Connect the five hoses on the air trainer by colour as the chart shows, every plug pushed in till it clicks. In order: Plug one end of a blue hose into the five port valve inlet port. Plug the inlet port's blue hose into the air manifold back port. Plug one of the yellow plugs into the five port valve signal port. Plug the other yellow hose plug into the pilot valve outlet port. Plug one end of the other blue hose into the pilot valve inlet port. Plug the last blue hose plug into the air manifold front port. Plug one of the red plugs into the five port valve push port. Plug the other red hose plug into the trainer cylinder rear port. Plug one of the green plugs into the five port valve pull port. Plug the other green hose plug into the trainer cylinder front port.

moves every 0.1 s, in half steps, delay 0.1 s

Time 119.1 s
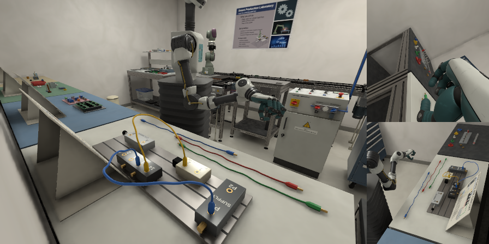C522 R601564417502579438565452441012t517528607i517567608m506543575r490540566l479539560e518566496

hold
hold
hold
hold
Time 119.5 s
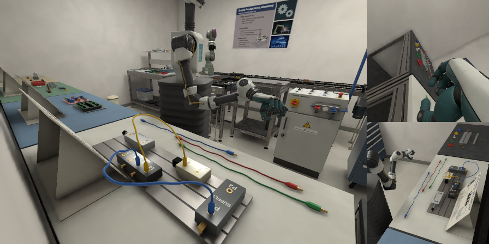C522 R601564417502579438565452441012t517528607i517567608m506543575r490540566l479539560e519565496

hold
hold
R499496502
hold
hold
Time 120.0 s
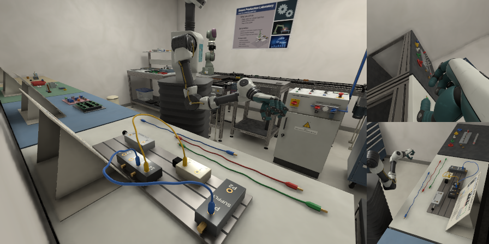C522 R601564417502579438565452441012t517528607i517567608m506543575r490540566l479539560e519565496

hold
R484498497502506492500
R467502491506514483500
R450506484509522476500
R443504480511524472500
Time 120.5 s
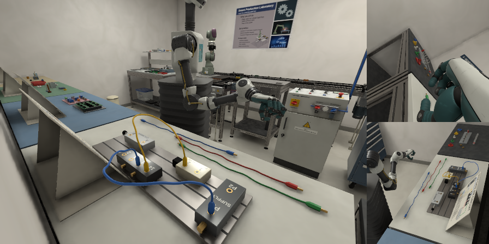C522 R597564415504580440558449436012t517528607i517567608m506543575r490540566l479539560e513566494

R440506481511526472500
R441508484512526470500
R443510485513526471500
R443510485513524471500
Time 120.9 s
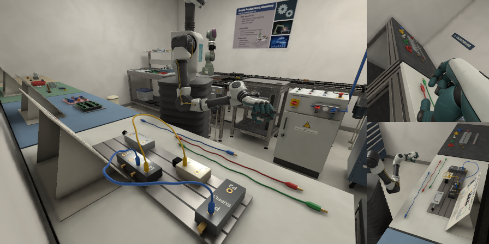C522 R585567412511583445535445424012t517528607i517567608m506543575r490540566l479539560e502566489

R443508485514526474500
R443510485514526474500
R445510486516526474500
R444512487516526474500
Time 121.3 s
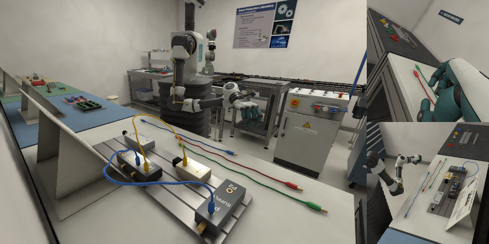C522 R574569408518586452510449414012t517528607i517567608m506543575r490540566l479539560e490563483

R446512488516528474500
R446514488517528477500
R449514487519528478500
R452514489519528478500
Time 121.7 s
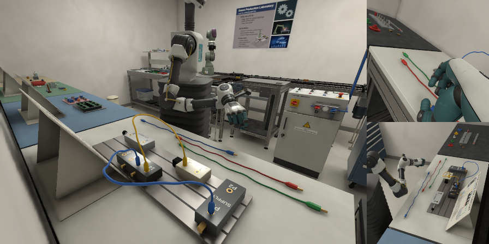C522 R563573406525587458486460409012t517528607i517567608m506543575r490540566l479539560e480558476

R454514490519528478500
R454516490520530481500
R455514492521530483500
R456516495521530483500
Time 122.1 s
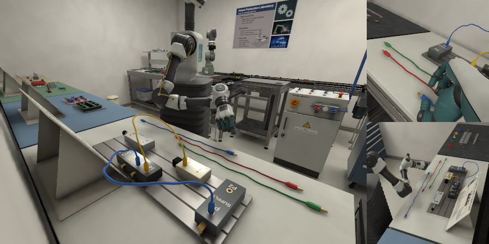C522 R554576404530588464463476410012t517528607i517567608m506543575r490540566l479539560e472551469

R458516496520530485500
R459516499521532488500
R465512499519528493500
R473510501513522495500
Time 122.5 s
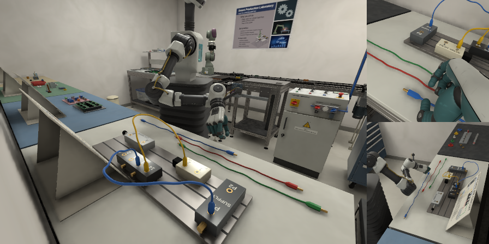C522 R545580403533590470443494418012t517528607i517567608m506543575r490540566l479539560e467542461

R486504502507512499500
hold
hold
hold
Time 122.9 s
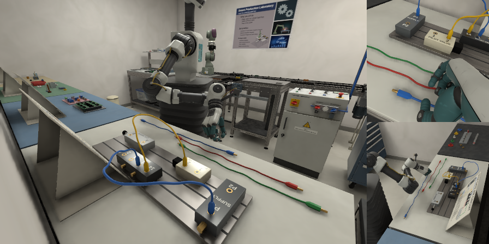C522 R542581403532591472437498423012t517528607i517567608m506543575r490540566l479539560e466539460

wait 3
R504498502
hold
R504498502
R504498502
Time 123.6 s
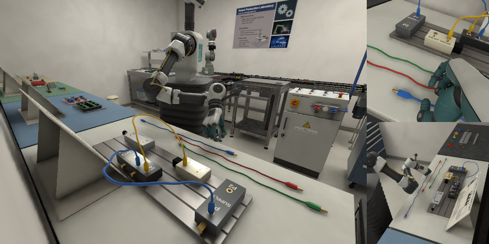C522 R542581403531591472437498423012t517528607i517567608m506543575r490540566l479539560e466540460

hold
hold
R517508488501500498500
R531522477
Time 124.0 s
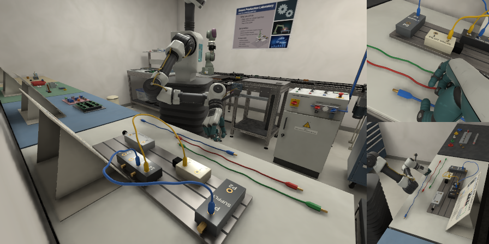C522 R542581403531591472437498423012t517528607i517567608m506543575r490540566l479539560e467541461

R539534472
R538540476
R527542484
R515538491500502500500
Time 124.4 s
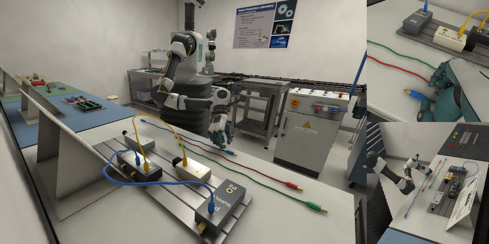C522 R549589398532591473437499423012t517528607i517567608m506543575r490540566l479539560e479552468

R505526498
R503514499
R502506501
hold
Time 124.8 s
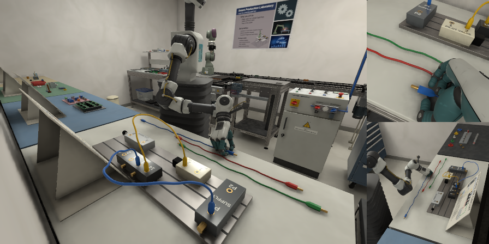C522 R551594397532591472436499423012t517528606i517567608m506543575r490540566l479539560e481554470

R499500502
hold
hold
Rt500504500i501495500
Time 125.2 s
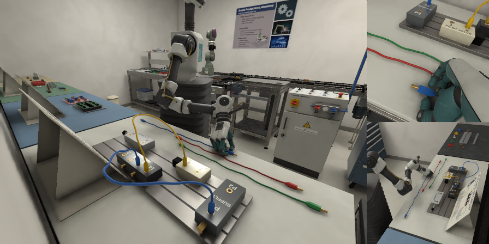C522 R551594397532591472436499423012t518528606i517567608m506543575r490540566l479539560e481554470

hold
Rt500504500i501495500
Ri500495500
Rt499502500i500495500
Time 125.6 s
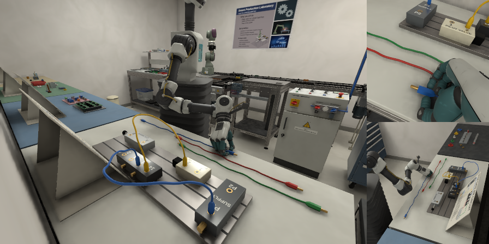C522 R551594397532591472436499423005t518532606i518561608m506543575r490540566l479539560e481554470

Rt499502500i500495500
Rt499499500i500499499m500500499
Rt500502498i501497497m500500498r500500498l500501498
Rt500506497i501494496m500500497r500500497l501500497
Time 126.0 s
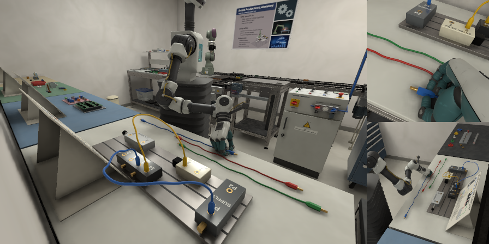C522 R550594397532591472436499423004t518532606i518559607m506543574r490540565l479539559e481554470

Rt501506497m500500497r500500497l501500497
R502498501t500504499i500495499m500500497r500500497l501501497
Rt500501500i500497500m500500497r500500497l500500498
Rt500502499m500500497r500500497l500500498
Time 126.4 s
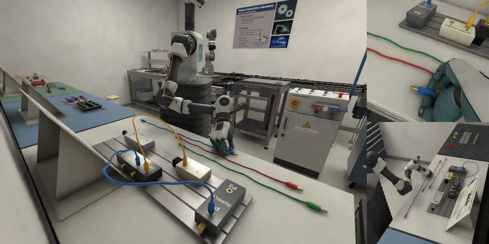C522 R551594397532591472436499423002t518534606i518558608m506543570r490540561l479540555e481554470

Rt500503499i501496498m500500497r500500497l500500498
Rt500504498i501494497m500500497l500501498
R502494501t500506497i501492496m500500497r499501498
R503468499t501514492i503485491m500501498l500501499
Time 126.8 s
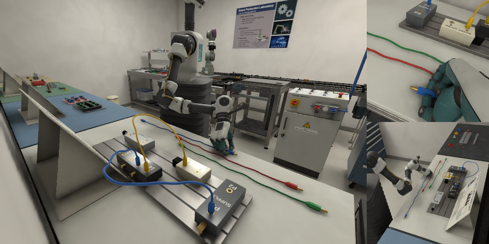C522 R550594397532591472436499423002t518534606i518558607m506543566r490541558l479540553e481554470

R501436498t502521487i504480486r500502499
R501406498t502517490i504484490m500501498r500501499l500501499
R498394499499498502500t501512493i502489493m500501498r500501498l500501498
R494412489499492513500t502514492i503486492r500501498
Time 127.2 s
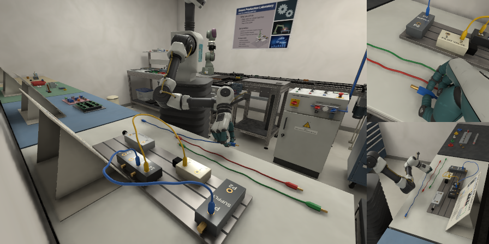C522 R550578396532590472436499423001t518534606i519557607m506545563r490542557l478542551e477546461

R487442476499486526500t502517490i504484490
R483468466499482535500
R479482464498480537500t501512493i503488492m500500499r499501499
R477492463499482535500t501511494i503488493
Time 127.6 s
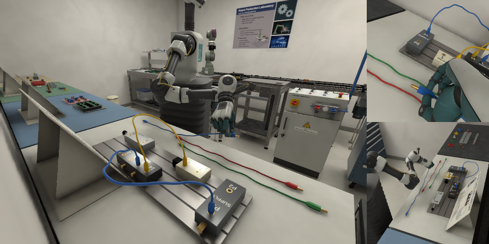C522 R546571390516595474447486416001t518535606i518557608m506545563r490543555l478542550e477539454

R477496465499482535500t501514492i503486491r500501500
R475496464501482536500t500510495i502489494
R476496467501482536500t501511494i503488493
R476494467501482536500
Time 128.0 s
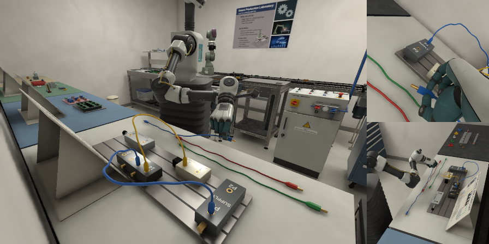C522 R540571382495597476463476410002t518535606i518557608m506545562r490544555l478542550e479538452

R477492468503482537500i503488492
R479490468506482536500t501514492i503486490m500500501
R481488469506482534500t501511494i503488492
R482488472506482534500t501514492i503486490
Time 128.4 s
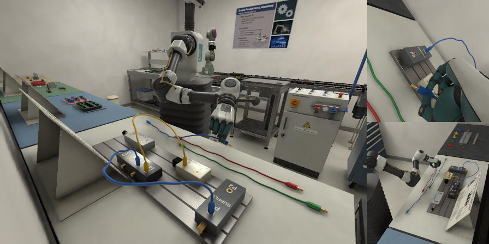C522 R535569376475594478481473406001t518535606i518557608m506545563r490544555l478542550e481537451

R484484473506480534500t501511494i503488492
R488482473509480533500
R490480473511480534500
R490482473512480532500
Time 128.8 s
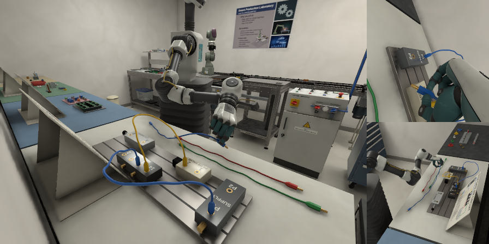C522 R531566370457588479500477403002t519535606i518557608m506545563r490544555l478542550e485537449

R488482473512480532500t501514492i503486490
R480484467514480531500i503486491m500500499
R469492462514482531500t501511494i503488492
R448506450515486529500
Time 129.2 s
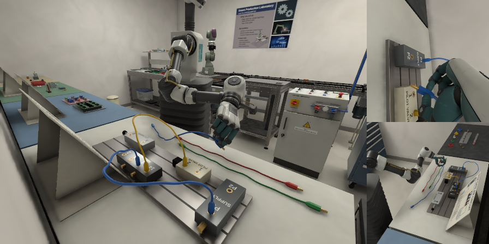C522 R527564363441579481517489402002t519535606i518557608m506545562r490544555l478542550e489535447

R432516447515490525500
R430520452512496517500t501514492i503486490m500500501
R441516466505500509500t501516490i504484488
R465508484501502503500t501519488i504481486
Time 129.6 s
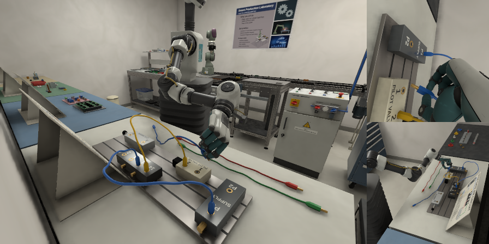C522 R514568353432572485521500402001t519535606i519557608m506545563r490544555l478542550e488532445

R486500496t502518489i504482487
Rt501514492i503485490m500500499
Rt500510495i502489493
hold
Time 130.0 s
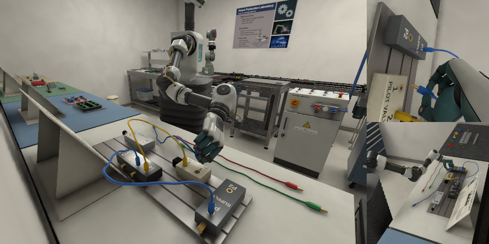C522 R512568352432572485521500402001t519535606i518557608m506545562r490544555l478542550e487531445

hold
hold
R497496505
hold
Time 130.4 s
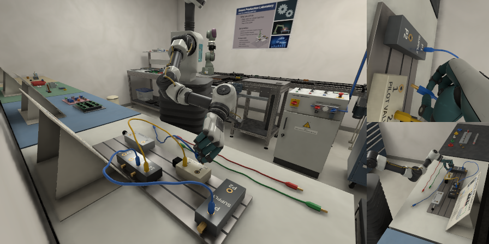C522 R512569352432572485521500402001t519535606i518557608m506545562r490544555l478542550e487531445

hold
hold
hold
R481504498
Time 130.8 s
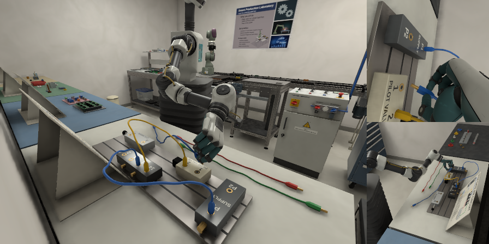C522 R512568353432572485521500402001t519535606i518557608m506545562r490544555l478542550e486531445

R466516493
R463524494
R477526498502500501500
R489518499
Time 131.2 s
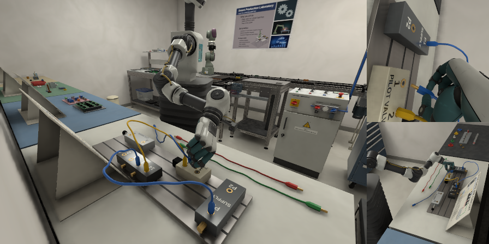C522 R505573351432572486521500402001t519535606i518557608m506545562r490544555l478542550e483530445

R499510502
R501504503
R500502504
hold
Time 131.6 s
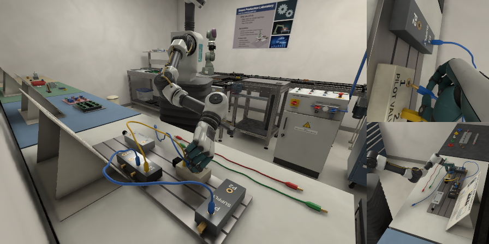C522 R505575351432572486521500402001t518535606i518557608m506545562r490544555l478542550e484531446

hold
Rt501512494i503486491m500500501r500499500
Rt501515492i504484489
Rt501517490i504482487
R503500503498500504500t502521487i505479484
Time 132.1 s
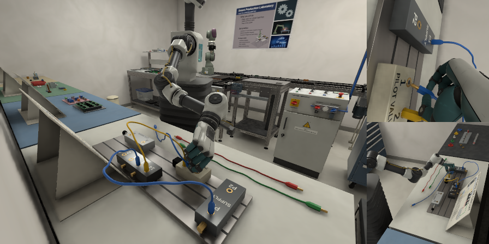C522 R505575351432572486521500402001t518535606i518557608m506545563r490543555l478542550e484531446

R506502505498500510500t503523485i506477482
R510502507497500516500
R514502509496500518500i506477481
R515506507496500518500
